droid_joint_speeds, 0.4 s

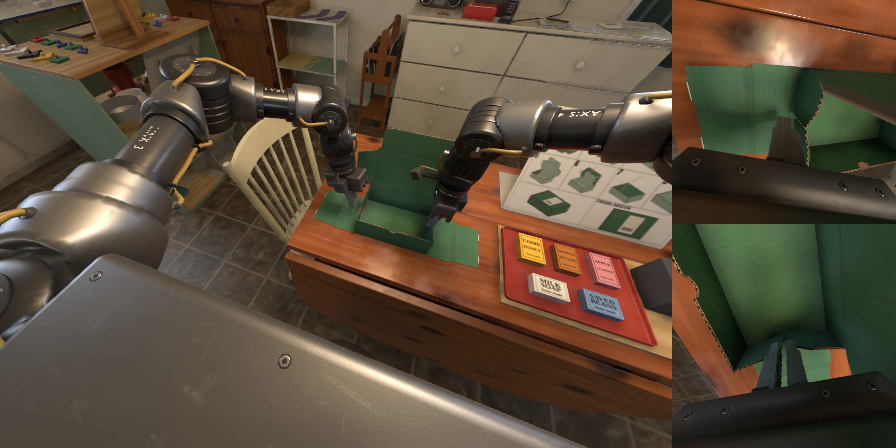R joints 104 8 -121 87 -62 16 81, 556 -98 815, 0 -1 -100, 100 -2 0, 8. L joints 93 25 -105 89 -62 10 147, 562 133 796, -1 -26 -97, -16 -95 26, 0. Torso joints 633. Base. Head 20 55. Camera 118 26 1318, 54 20 -81, 34 -94 0

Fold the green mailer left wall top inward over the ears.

[-0.02, -0.07, 0.01, -0.07, -0.01, 0.01, 0.01, 0.91, -0.05, -0.10, 0.01, -0.07, 0.02, -0.04, 0.03, 1.00, 0.000, 0.000, 0.000, 0.000, 0.00, 0.00]
